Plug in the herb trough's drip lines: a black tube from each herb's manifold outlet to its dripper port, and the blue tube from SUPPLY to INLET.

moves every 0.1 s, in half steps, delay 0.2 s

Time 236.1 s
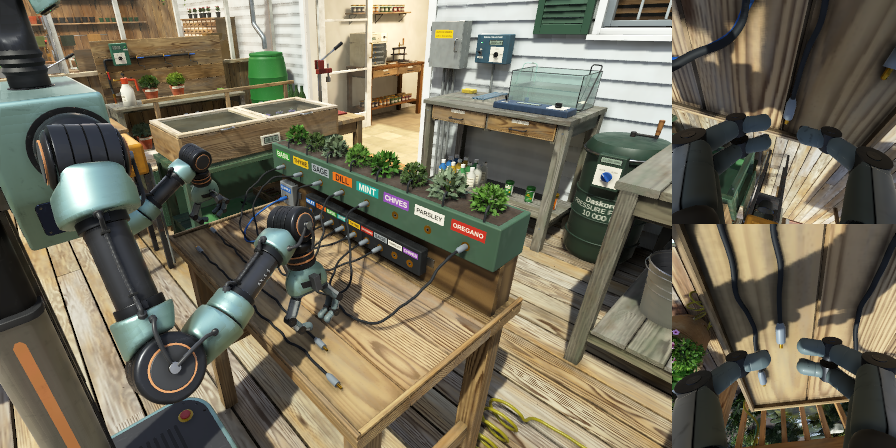C527 R485642409517598488577494563025t500478629i512520631m488520631e432608353 L393642540497597525433517428024t500521629i512480630m488480631e343620477

R498516499500504500500 L498510499497506503500
R500534500500506500500 L500522500493512508500
R498546499500506500500 L499534502491518510500
R498544499500504500500 L499538502491520510500
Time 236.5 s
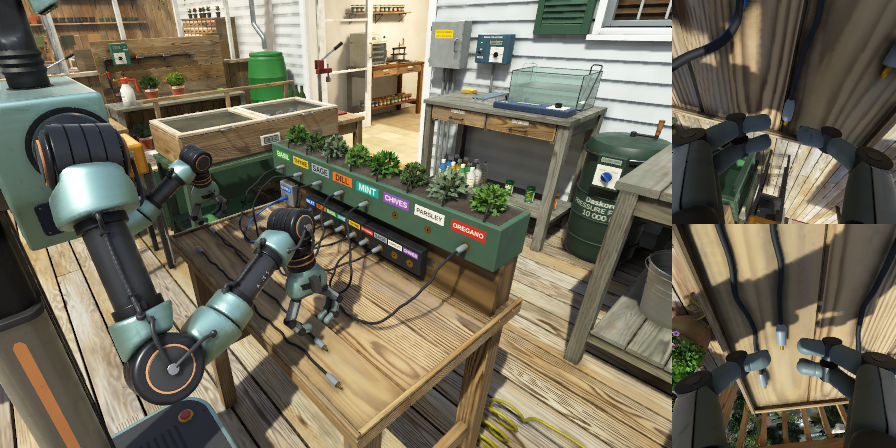C527 R485645409517598488579494561025t500478629i512520631m488520631e430610354 L393644540495597523429513431024t500521629i512480630m488480631e343621478

R498538499 L498542499493516508500
R498530499 L498540499
R498520499 L499530498
R498512499 L498518499
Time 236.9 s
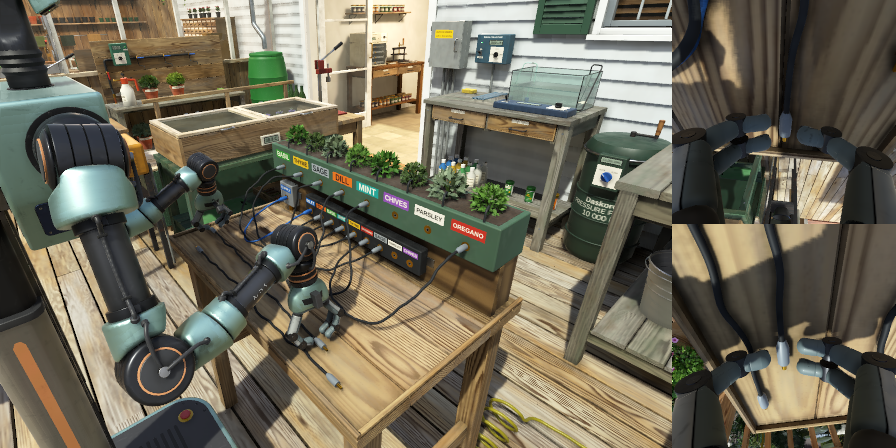C527 R485653409516598488580494560025t500478629i512520631m488520631e427612356 L393652540492598519422506438024t500521629i512480630m488480631e342621480

R498504499 L498508499
Rt500501500
Li500500501
hold
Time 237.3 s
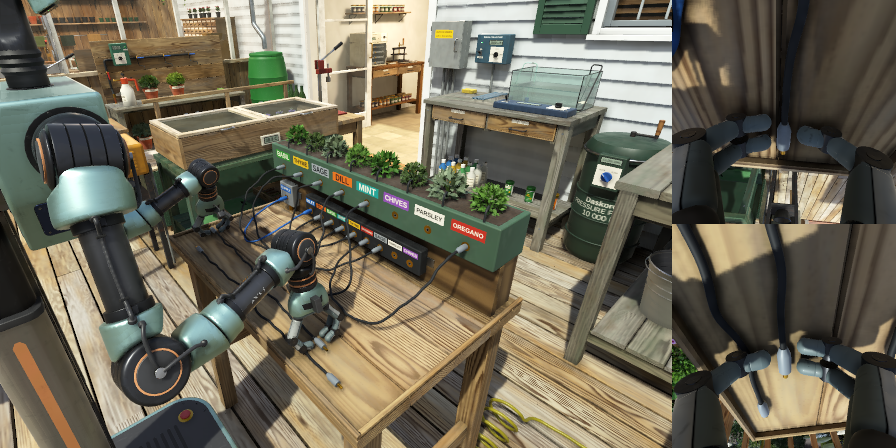C527 R485655409516598488580494560024t500479629i512520630m488520631e425612357 L393655540492598519422506438024t500521629i512480630m488480631e340621479

Rt500504500i500496500m500496500 Lt500496500i500503501m500505500
Rt500505500i500495500m500495500 Lt500495500i500504501
Rm500495500 Li500505500m500505500
Rt500504500i500495500m500495500 Lt500497500i500505500m500505500
Rt500503500i500495500m500495500 Lt500497500i500505500m500505500
Rt500503500i500495500m500495500 Lt500497500i500504501m500505500
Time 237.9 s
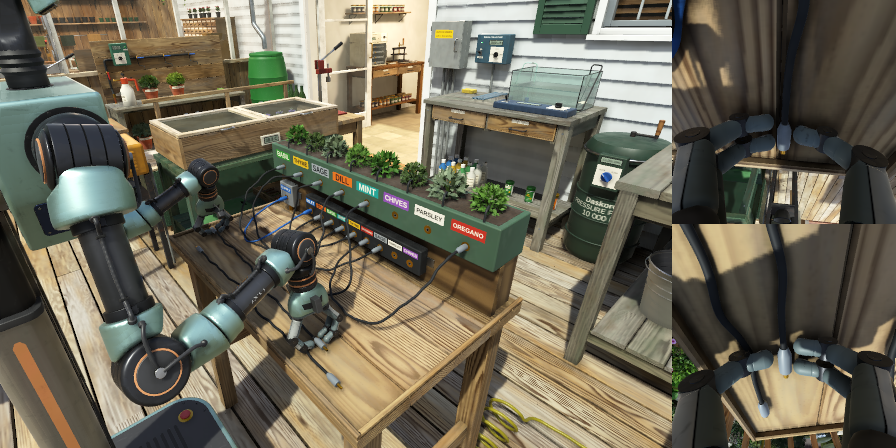C527 R485655409516598487580494560017t500482629i512516630m488515631e425612357 L393655540492598519422506438016t500517629i512484630m488485631e340621479

Rt500504500i500495500m500495500 Lt500497500i500504501m500505500
Rt500505500i500495500m500495500 Lt500501500i500504501m500500499
Rt500501500i500495500m500500499 Li500505500
Ri500500501m500499499 L498502499i500505500
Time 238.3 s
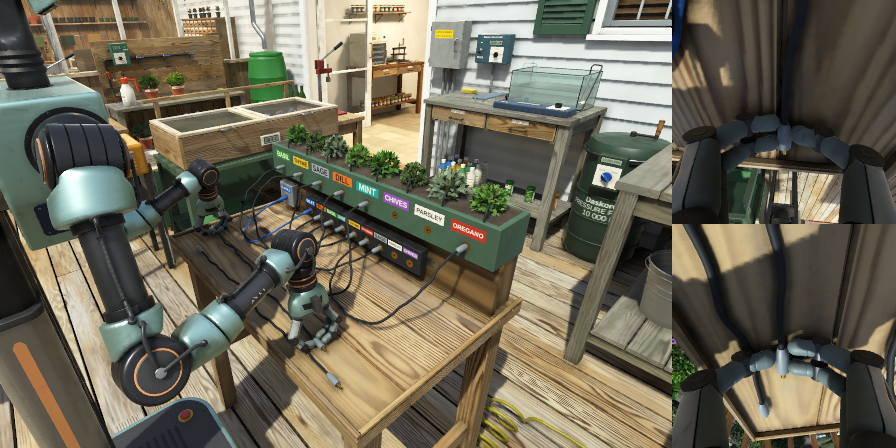C527 R485655409516598487580494560010t500483630i512511630m488511631e425612357 L393655540492598519422506438010t500515630i512488630m488489631e340621479

Rt500510494i500493496m500491495 Lt500490494i500505497m500509496
Rt500519487i500487491m500484491 Lt500481488i500511493m500516492
Rt500525482i500481487m500480487 Lt500475482i500517488m500521487
Rm500480486
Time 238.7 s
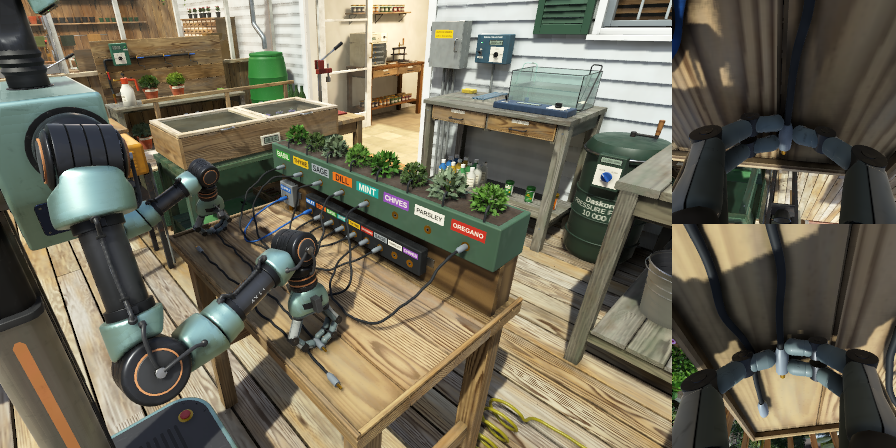C527 R485655409516598488580494560006t500485629i512508630m488509630e425612357 L393655540492598519422506438007t500515629i512492630m488490630e340621479

Rm500479486 Li500518488
Rt500524482 Lt500477482m500521486
Ri500481487m500478486 Lm500522486
hold
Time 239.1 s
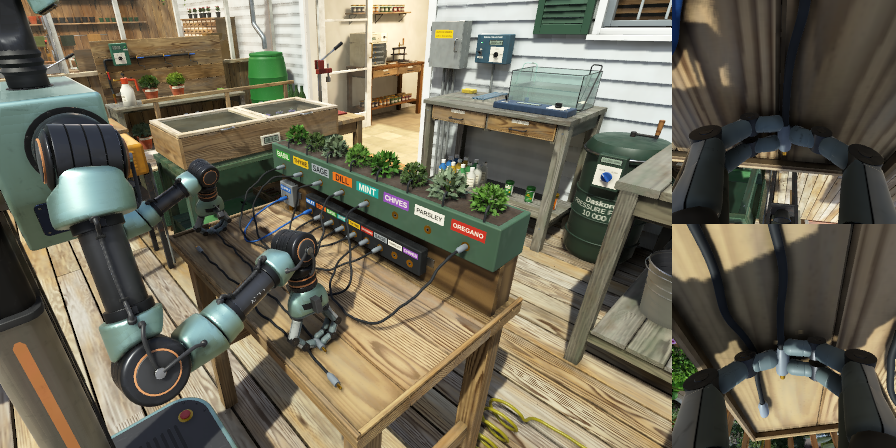C527 R485655409516598488580494560005t500486629i512508630m488510631e425612357 L393655540492598519422506438005t500513629i512491629m488490631e340621479

L500498500
R499488502 L501486498
R497474503 L501472496t500478483i500518489m500521487
R492452506 L501452490501502496500t500480486i500516491m500519489
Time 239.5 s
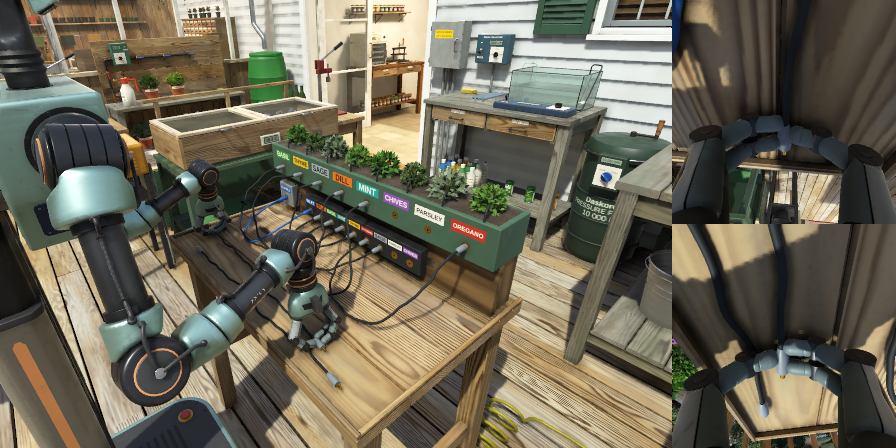C527 R485655409516598488580494560005t500486629i512508630m488509631e425612356 L393655540492598519422506438005t500513629i512491630m488490631e341621479

R486440506t500524480i500480486m500477484 L502440486502502492500t500482488i500514492m500517490
R488454505 L499458489
L499482496
hold
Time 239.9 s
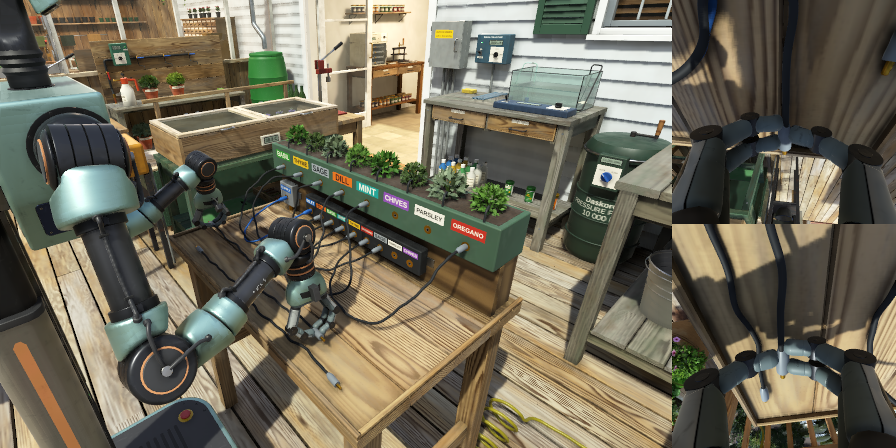C527 R484646410517598488580494560005t500487630i512508630m488510631e428611356 L394646538495598520421509439005t500513630i512491631m488490631e343620477

hold
hold
hold
R498482499503500497500 L486488492502500494500
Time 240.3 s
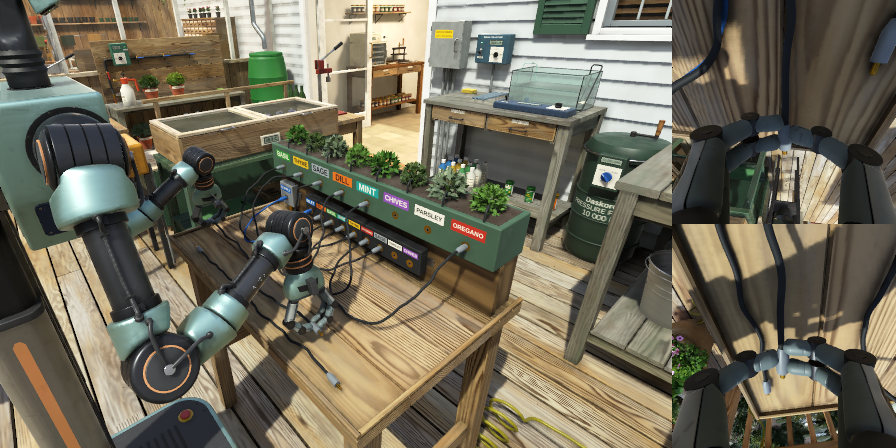C527 R483645410517598488580494560005t500487630i512508630m488510631e428611356 L394645538495598520422509439005t500513630i512491631m488490631e344620477

R500462500506500495500 L476474482505502489500
R505438506511498491500 L468452476508502481500
R515422513515496486500 L470434476510504474500
R527416527518494482500 L490422493513502471500
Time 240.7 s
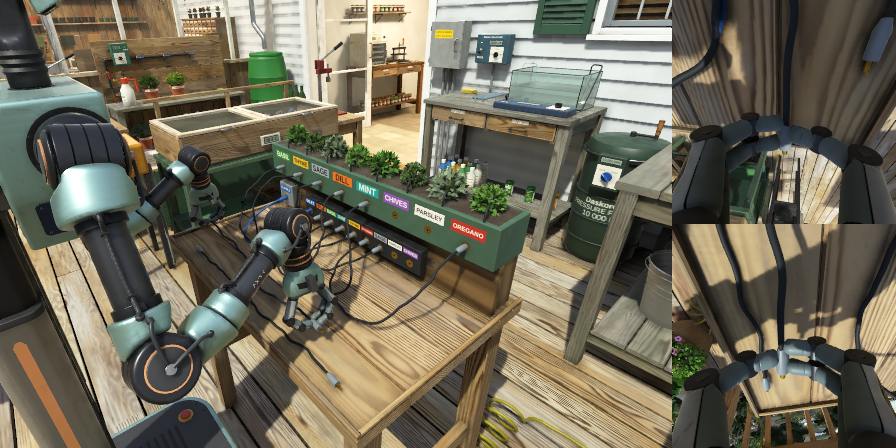C527 R484640410519598490580491560005t500487630i512508630m488510631e433607352 L392641536500597523422514440005t500513630i512491631m488490631e339621473

R537416538518494482500 L517416511514502469500
R543420544516496482500 L541414529512502468500
R543422544514496481500 L550416536510502467500
R541422544513496479500 L549418538507500469500
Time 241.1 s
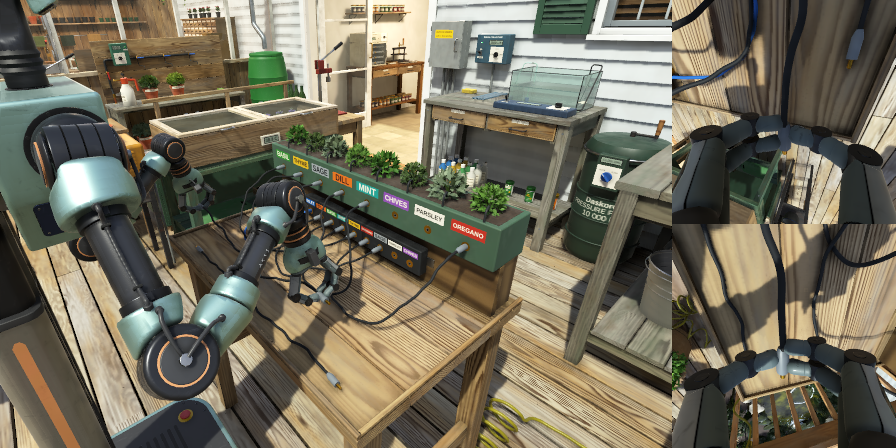C527 R489625415529596502576476561005t500487630i512508630m488510631e442601348 L391627535518594530425533443005t500513630i512491631m488490631e336621473

R538424539511496478500 L546420535507500471500
R531440530510496482500 L536434527505502476500
R520462518508496488500 L524456518502502486500
R508480509505498491500 L510476507
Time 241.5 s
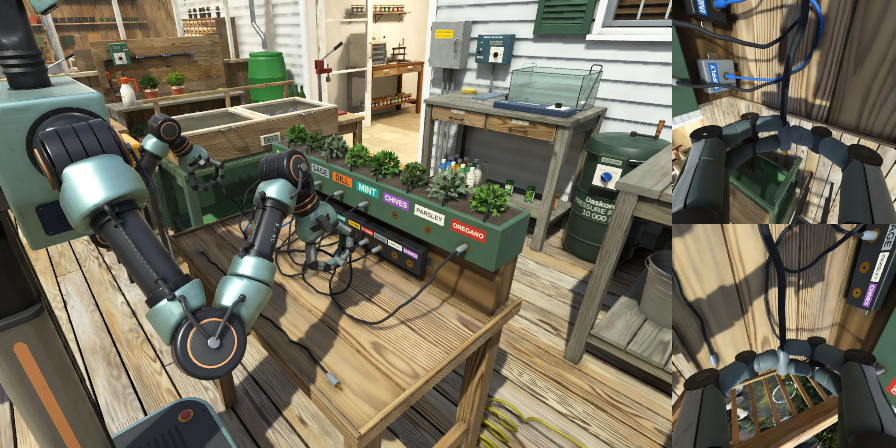C527 R498610425542590511570460560005t500487630i512508630m488510631e449601357 L402610542538585536434552446005t500513630i512491631m488490631e338620491

L504490501501500496500
hold
hold
R498498499
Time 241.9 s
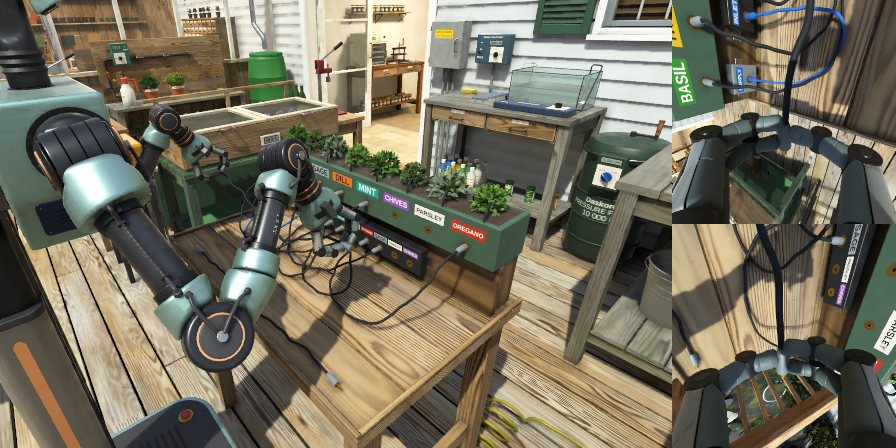C527 R501605427548587515566454559005t500487630i512508630m488510631e451601359 L406604545543582536437557447005t500513630i512491631m488490631e339619498

hold
B500499496
B501495486
B503489471
